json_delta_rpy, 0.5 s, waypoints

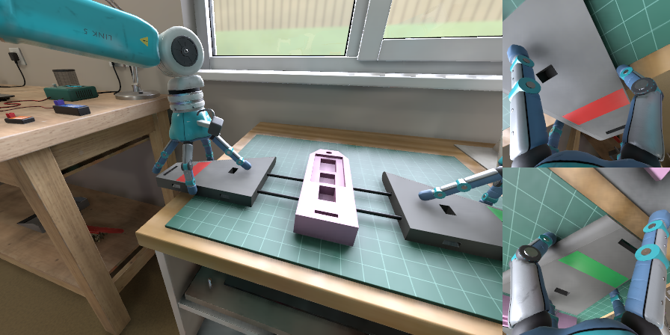R 402 -339 20, 2 13 -99, -87 50 5, 110, tips 0 -62 123, 96 0 109, 0 62 123, -92 0 112. L 543 112 22, -5 -10 -99, -100 6 4, 110, tips 0 62 123, 93 0 111, 0 -61 123, -96 0 109. Base. Head 2 28. Camera 169 2 231, 89 2 -46, 3 -100 0

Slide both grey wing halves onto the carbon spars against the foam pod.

{"right": {"position": {"x": 3.8, "y": 11.7, "z": -0.2}, "rotation": {"roll": 0.1, "pitch": 0.0, "yaw": -0.5}, "thumb": {"thumb_x": 0.0, "thumb_y": -0.4, "thumb_z": 0.1}, "index": {"index_x": -0.6, "index_y": 0.0, "index_z": 0.7}, "middle": {"middle_x": 0.0, "middle_y": 0.2, "middle_z": 0.0}, "ring": {"ring_x": -3.6, "ring_y": 0.0, "ring_z": -3.7}}, "left": {"position": {"x": -4.7, "y": -12.9, "z": 0.1}, "rotation": {"roll": 0.0, "pitch": 0.5, "yaw": -0.5}, "index": {"index_x": 2.9, "index_y": 0.0, "index_z": -2.9}, "middle": {"middle_x": 0.0, "middle_y": -0.2, "middle_z": 0.0}, "ring": {"ring_x": -0.3, "ring_y": 0.0, "ring_z": -0.3}}, "base": {"forward": -0.2, "left": -0.1, "turn_left": 0.1}}
